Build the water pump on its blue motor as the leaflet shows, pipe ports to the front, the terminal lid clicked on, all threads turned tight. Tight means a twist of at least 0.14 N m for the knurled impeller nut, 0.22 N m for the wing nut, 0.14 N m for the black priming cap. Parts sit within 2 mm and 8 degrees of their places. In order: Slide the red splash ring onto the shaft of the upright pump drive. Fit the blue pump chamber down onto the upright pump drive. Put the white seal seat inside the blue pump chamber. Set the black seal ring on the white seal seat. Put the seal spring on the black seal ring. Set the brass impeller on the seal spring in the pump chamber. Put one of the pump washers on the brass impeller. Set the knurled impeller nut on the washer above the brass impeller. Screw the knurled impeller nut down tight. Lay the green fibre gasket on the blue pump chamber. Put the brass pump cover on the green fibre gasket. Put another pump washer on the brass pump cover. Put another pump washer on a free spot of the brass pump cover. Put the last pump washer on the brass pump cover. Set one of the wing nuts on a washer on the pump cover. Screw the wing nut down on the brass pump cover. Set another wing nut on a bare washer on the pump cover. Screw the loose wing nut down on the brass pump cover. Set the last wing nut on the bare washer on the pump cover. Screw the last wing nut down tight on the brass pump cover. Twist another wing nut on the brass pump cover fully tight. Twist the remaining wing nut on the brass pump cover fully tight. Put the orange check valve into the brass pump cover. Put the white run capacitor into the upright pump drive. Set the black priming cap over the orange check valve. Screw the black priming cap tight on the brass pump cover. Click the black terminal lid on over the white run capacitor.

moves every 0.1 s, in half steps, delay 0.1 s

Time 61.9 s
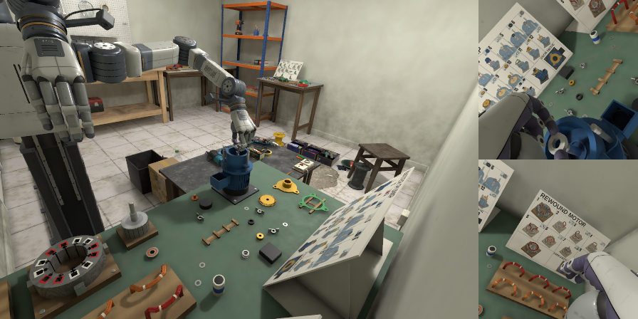C528 R429535351501600500559500419096t515488623i521606624m504606625r487607622l472604602e345455336 L505585436500600500459500591010t518471606i518436608m506456565r490458557l478459552e442511514

L500514500t500498500i501505497
L500516500
L500516500
L500514500
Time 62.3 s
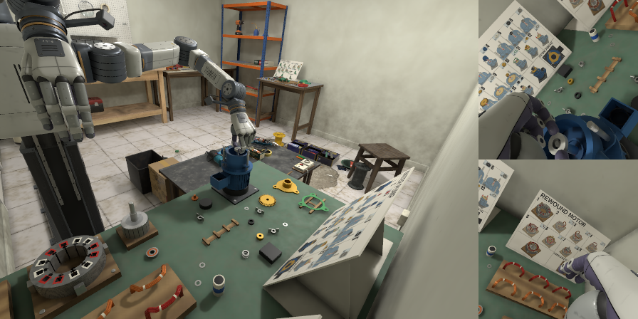C528 R429535351501600500559500419096t515488623i521606624m504606625r487607622l472604602e345455336 L505588436500600500459500591011t518472607i518436608m506456565r490458557l478459552e443512513

hold
hold
hold
Li500504498
Lt500499499i500502499
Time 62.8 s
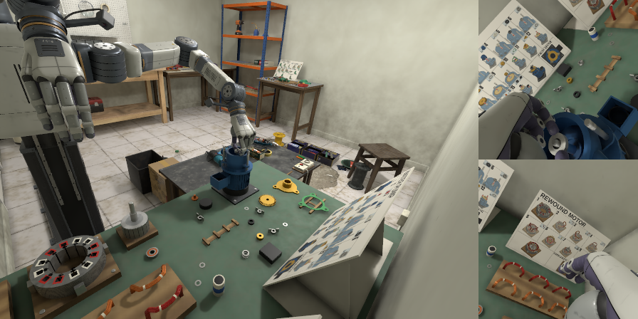C528 R429535351501600500559500419096t515488623i521606624m504606625r487607622l472604602e345455336 L505589436500600500459500591011t518472607i518436608m506456565r490458557l478459552e443512513

Lt500501500i500499500
Lt500503500i500497500
Lt499506501i500495500
Lt499507500i499492500m500501504r500501502l500502502
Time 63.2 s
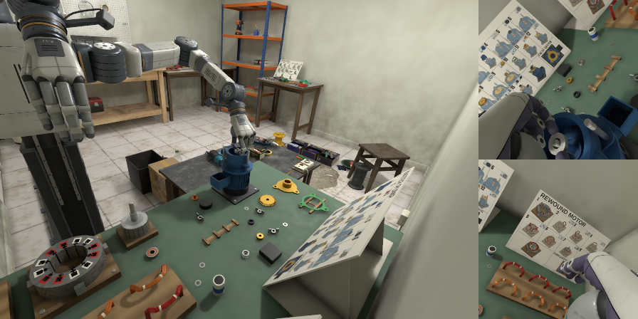C528 R429535351501600500559500419096t515488623i521606624m504606625r487607622l472604602e345455336 L505589436500600500459500591015t518475607i518433608m506456565r490458557l478459552e443512513

Lt499504499i499494500m500500506l501503503
Li499497500m500501507r500502506l501501505
Lm500500505
Lm500500504r500500504l500500503
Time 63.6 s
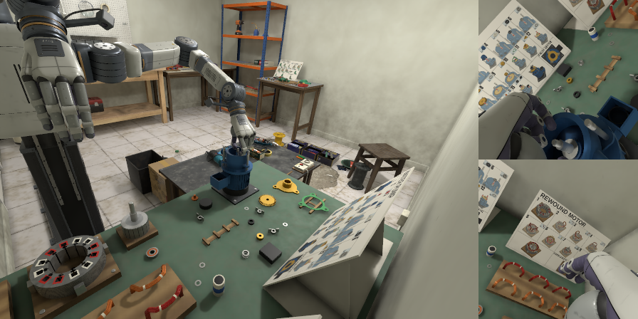C528 R429535351501600500559500419096t515488623i521606624m504606625r487607622l472604602e345455336 L505589436500600500459500591021t517479607i517428608m506457572r490460563l479461556e443512513

Lr500500502
Lr500500502l500500502
hold
Lr500500502
L500492500500498500500t500498500i500502500r500500501
L500476498t500496499i501504499m500500498r500500498l500500499
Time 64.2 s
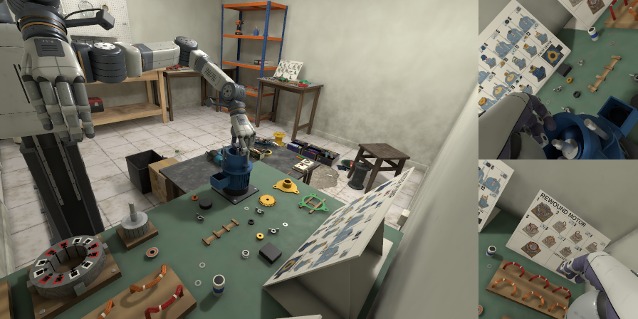C528 R429535351501600500559500419096t515488623i521606624m504606625r487607622l472604602e345455336 L505589436500600500458500591021t517478607i517428608m506457574r491460566l479461559e443512513

L497468482500494500500t500499500i500501500m500499500r499500500l500500501
L494474454500486500500t500497499i500503499m500500498r499500499l500500499e514492489
L493494426500478500500t500501500i500499500m500500501r500500501l500500501e537498474
L500518408500474500500r500500501
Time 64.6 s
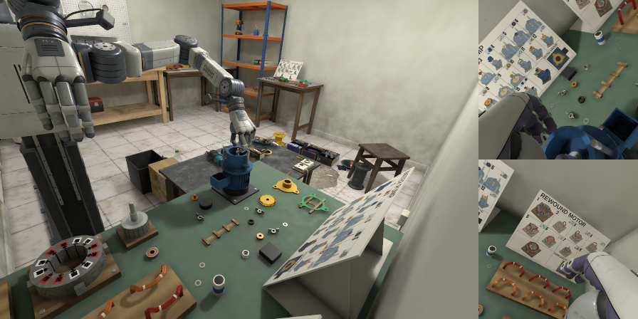C528 R429535351501600500559500419096t515488623i521606624m504606625r487607622l472604602e345456336 L504584428500600500451500587017t517475606i517431607m506456573r490460565l478461559e446510511

L510536402500472500500
L520550403500470500500
L528558409500468500500
L533566417500468500500
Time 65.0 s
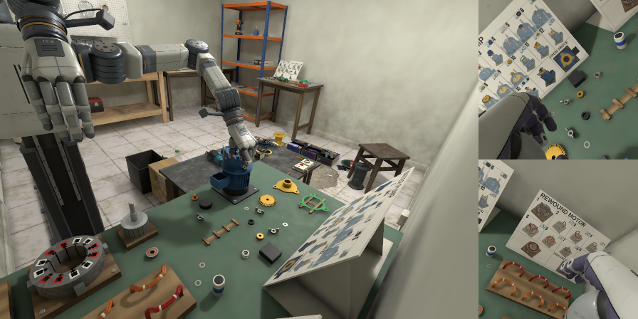C528 R429535351501600500559500419096t515488623i521606624m504606625r487607622l472604602e345455336 L507593410499600500435499576019t517477606i517430607m506456574r490460566l478461560e460516499

L537574427500468498500
L541580438500468498500
L540586448500470498500
L538590460500470498500
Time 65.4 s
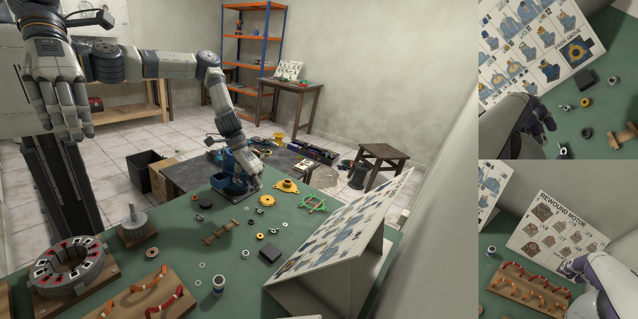C528 R429535351501600500559500419096t515488623i521606624m504606625r487607622l472604602e345455336 L514608396499600500421499561019t517477606i517430607m506456574r490460566l478461560e471525483

L529588471500472498500
L521580485500476500500
L512566493500482500500
L506552498500486498500
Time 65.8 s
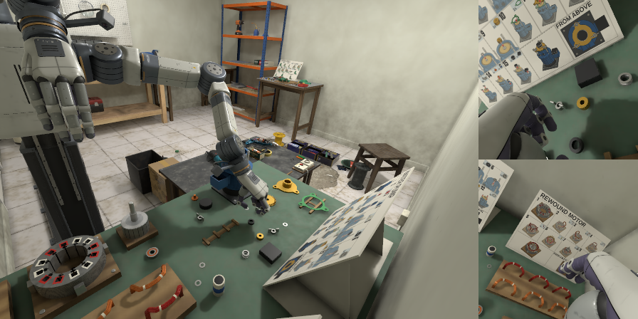C528 R429535351501600500559500419096t515488623i521606624m504606625r487607622l472604602e345455336 L519624392499600500412499548019t517477606i517430607m506456574r490460566l478461560e476533473

L502536500500492498500e505510482
hold
hold
hold
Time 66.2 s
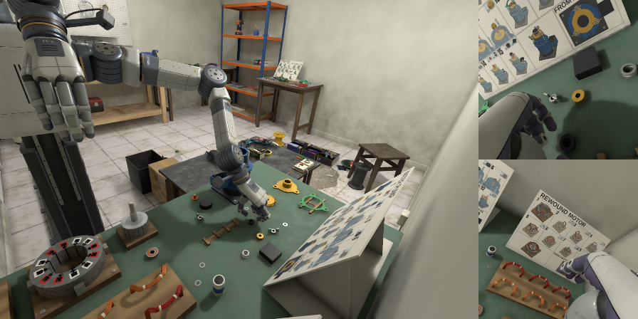C528 R429535351501600500559500419096t515488623i521606624m504606625r487607622l472604602e345455336 L519628392500600500410500544019t517477606i517430607m506456574r490460566l478461560e476535470

L500500500
hold
L498506496
L496516492
L494524490
L496522494
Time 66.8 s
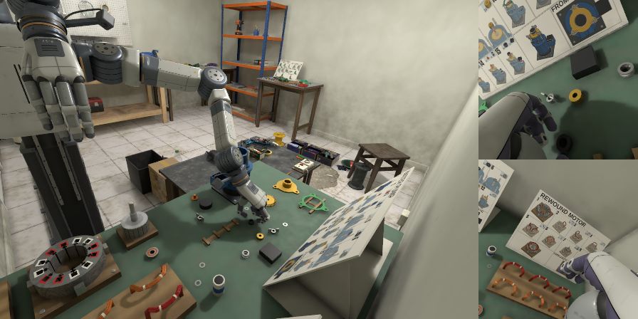C528 R429535351501600500559500419096t515488623i521606624m504606625r487607622l472604602e345455336 L518631391500600500410500545019t517477606i517430607m506456574r490460566l478461560e477536468

L498516498
hold
hold
Li500500501
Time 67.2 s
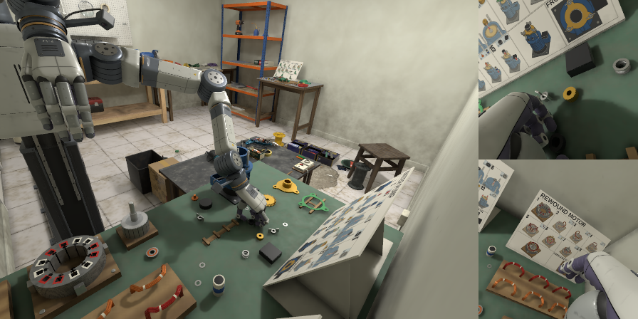C528 R429535351501600500559500419096t515488623i521606624m504606625r487607622l472604602e345455336 L518633391500600500410500544019t517477606i517430607m506456574r490460566l478461560e477537468

hold
L500502500t500496500i500504501
hold
Lt500496500i500504500
Lt501497500i501505500
hold
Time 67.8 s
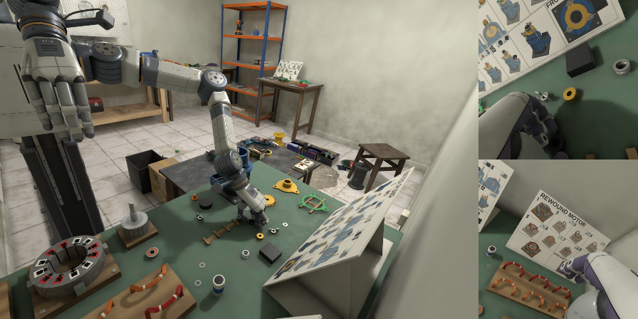C528 R429535351501600500559500419096t515488623i521606624m504606625r487607622l472604602e345455336 L518632390500600500410500544014t517473606i517433607m506456574r490460566l478461560e477537468

Lt500498500i500504500
Lt500498500i500504500
Lt500498500i500504500
Lt500497500
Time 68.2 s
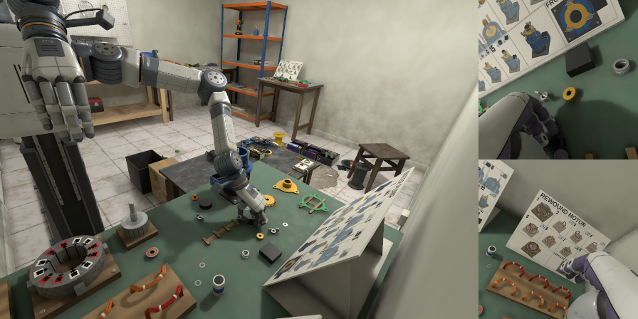C528 R429535351501600500559500419096t515488623i521606624m504606625r487607622l472604602e345455336 L518633390500600500410500544009t517471606i518437607m506456574r490460566l478461560e477537468

Lt500500499i500501500
Lt500498499i500503499m500500497r500500497l501500498
hold
Lt501496499i501504499m500500497r500500497l501500497
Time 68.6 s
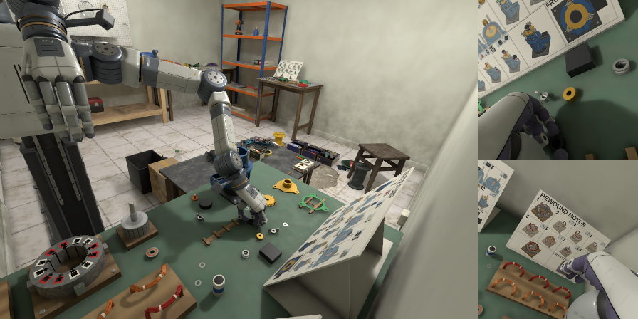C528 R429535351501600500559500419096t515488623i521606624m504606625r487607622l472604602e345455336 L518633390500600500410500544008t517470606i518437607m506456572r490460565l479461559e477537468

Lm500500497r500500497l501500497
Lm500500497
Lt500497499m500500497r500500497l500500498
Li500504499m500500497r500500497l500500498
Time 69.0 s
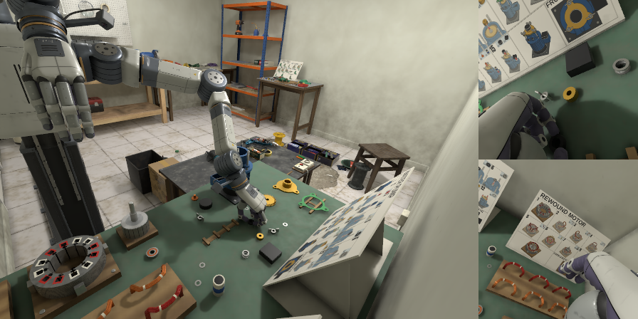C528 R429535351501600500559500419096t515488623i521606624m504606625r487607622l472604602e345455336 L518633391500600500410500544007t518469606i518438607m506456569r490460561l479461555e477537468

hold
L500492500m500499497r500499498l500499498
L500474500
L498450502
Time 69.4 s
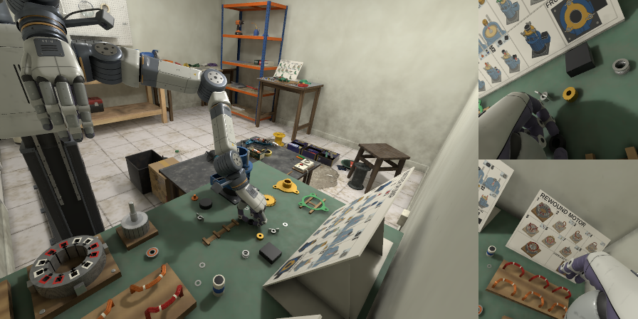C528 R429535351501600500559500419096t515488623i521606624m504606625r487607622l472604602e345455336 L518632391500600500410500544007t518469606i518438608m506456565r490460559l478460553e476536468

L494428506r500499499l500499499
L487412513
L479400523
L470400537
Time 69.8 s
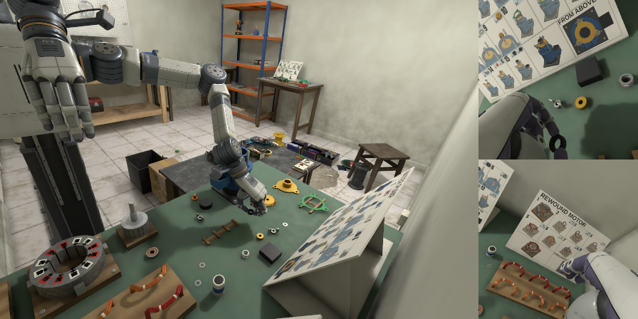C528 R429535351501600500559500419096t515488623i521606624m504606625r487607622l472604602e345455336 L516617392500600500410500544008t518469606i518438608m506455564r490459557l478459552e474529477

L464404549500498502500
L464408559
L461414568
L465422577
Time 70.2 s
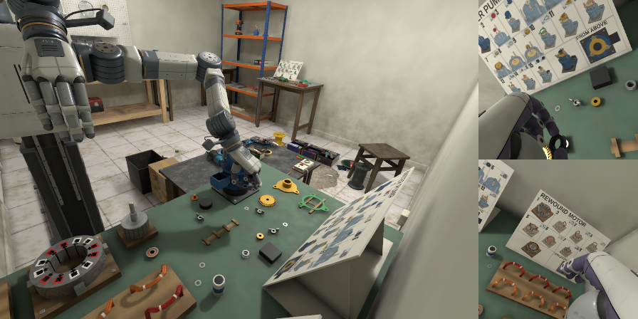C528 R429535351501600500559500419096t515488623i521606624m504606625r487607622l472604602e345455336 L509599402500600500410500544008t518469606i518438608m506455564r490458557l478459552e467520491

L468430589e429456581
L476438593e421460579
L484452597
L494464594
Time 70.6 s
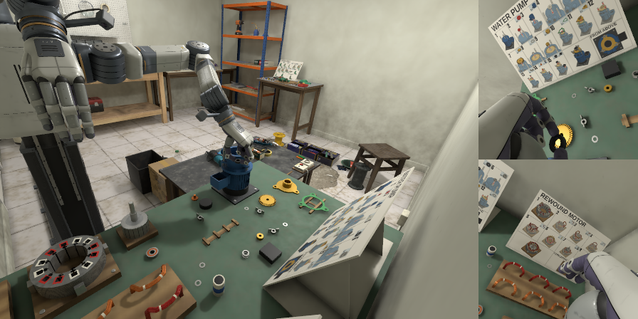C528 R429535351501600500559500419096t515488623i521606624m504606625r487607622l472604602e345455336 L504585419500600500410500544008t518469606i518438608m506455564r490458557l478459552e452512507

L502478586
L505494566500498500500
L506514544
L505522522
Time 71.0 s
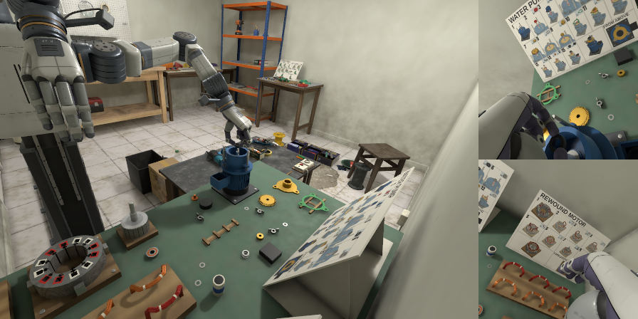C528 R429535351501600500559500419096t515488623i521606624m504606625r487607622l472604602e345455336 L504582435500600500410500543008t518469606i518438608m506455564r490458557l478459552e441506513

L504516508
hold
hold
hold
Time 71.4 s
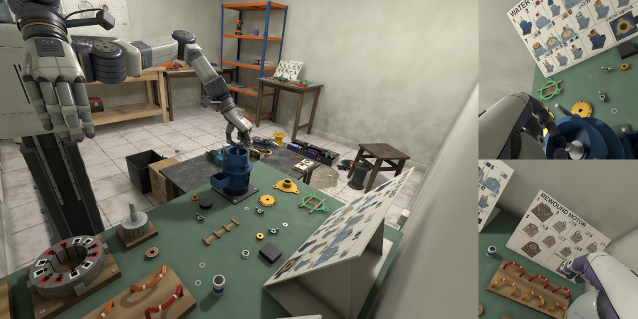C528 R429535351501600500559500419096t515488623i521606624m504606625r487607622l472604602e345455336 L504584436500600500410500543008t518469606i518438608m506455564r490458557l478459552e441506513

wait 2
L502500498
L502502496
L500506498
L500510500
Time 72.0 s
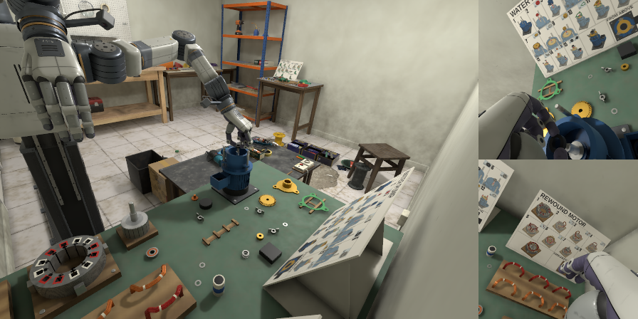C528 R429535351501600500559500419096t515488623i521606624m504606625r487607622l472604602e345455336 L504584436500600500410500543008t518469606i518438608m506455564r490458557l478459552e442506513

L500510500
L500512500
L498516500
L500516500
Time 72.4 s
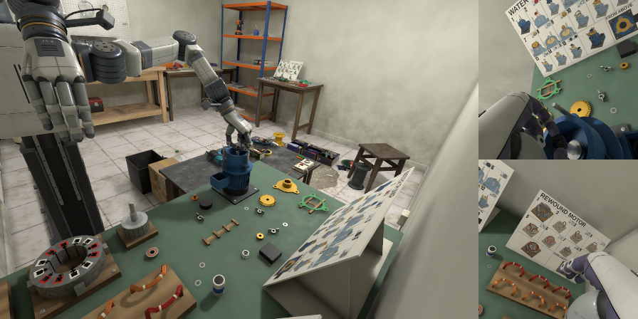C528 R429535351501600500559500419096t515488623i521606624m504606625r487607622l472604602e345455336 L504587436500600500410500543008t518469606i518438608m506455564r490458557l478459552e443507513

L500514500
hold
hold
L500500500
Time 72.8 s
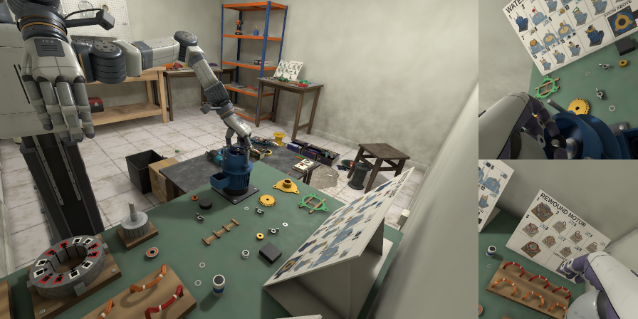C528 R429535351501600500559500419096t515488623i521606624m504606625r487607622l472604602e345455336 L504589436500600500410500543008t518469606i518438608m506455564r490458557l478459552e443507512

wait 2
Lt500499499i500502499
Lt500499500i500501500
Lt500502500i500498500
Lt500505501i500496500
Lt499508501i499492500m500501502r500500502l500500502
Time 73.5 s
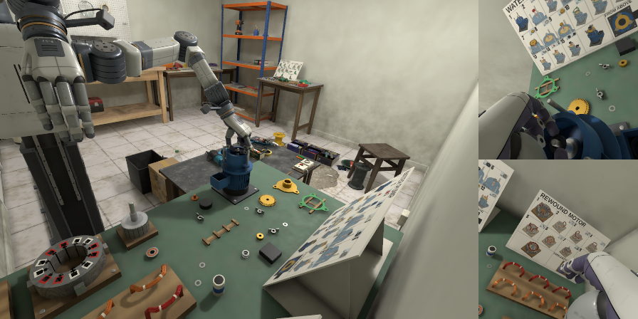C528 R429535351501600500559500419096t515488623i521606624m504606625r487607622l472604602e345455336 L504589436500600500410500543011t518471607i518436608m506455564r490458557l478459552e443507512

Lt499506500m500501505r500502503l501502503
Lt499503499i499497500m500501507r500501506l501503503
Lt500500499m500500506l501501503
Lm500500505r500500504l500500502
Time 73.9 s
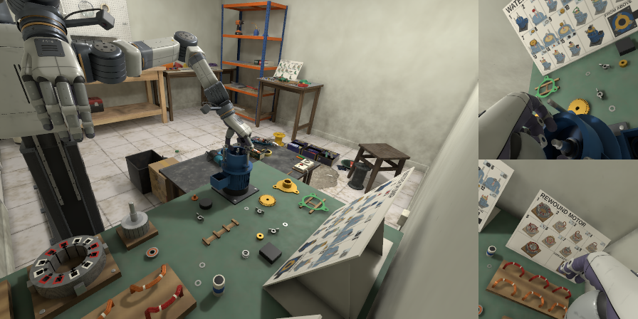C528 R429535351501600500559500419096t515488623i521606624m504606625r487607622l472604602e345455336 L504589436500600500410500543019t517477606i517430608m506457571r490460563l479461556e443507512

Ll500500502
Lr500500502l500500502
hold
Ll500500502
L500498500t500499500
L500482498500502500500
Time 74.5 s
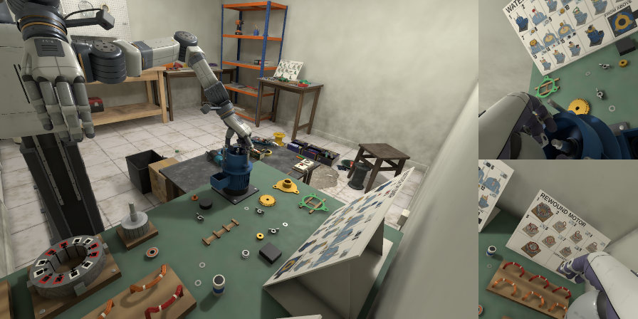C528 R429535351501600500559500419096t515488623i521606624m504606625r487607622l472604602e345455336 L504589436500600500410500543018t517476606i517430608m506457574r490460566l479461559e443507512

L500466490500504500500e494500504
L505468464500512500500
L509482434500520500500
L514500406500526500500
